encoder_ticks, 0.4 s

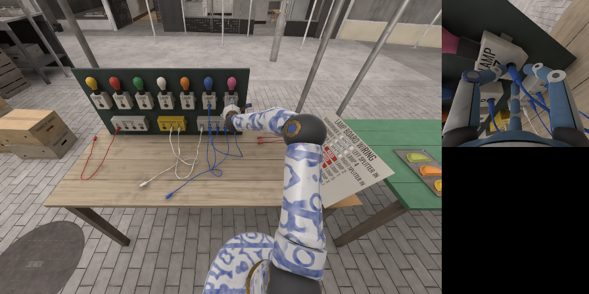R joints 16 51 41 88 -141 36 -59, 813 96 259, 94 -1 -34, -34 2 -94, 34, tips 0 -25 147, 22 12 146, -22 12 147. Torso joints 568. Base. Head 0 46. Camera 21 151 774, 70 0 -72, 0 -100 0
2225,2625,2514,3044,444,2455,1382,34,0,-25,147,22,12,146,-22,12,147,568,0,0,2048,2049,2569

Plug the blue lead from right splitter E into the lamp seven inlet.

2233,2627,2519,3050,422,2456,1395,22,0,-18,147,18,10,146,-16,9,147,568,0,0,2048,2049,2569
